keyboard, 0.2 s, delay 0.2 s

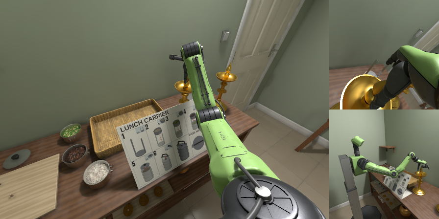R 132 323 696, 4 98 22, 30 -22 93, 70, tips 15 -11 123, 15 104 124, 7 43 74, -10 40 66. Base. Head -33 40. Camera 641, 0 64 77, 100 0 0

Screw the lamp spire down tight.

> d1 x1
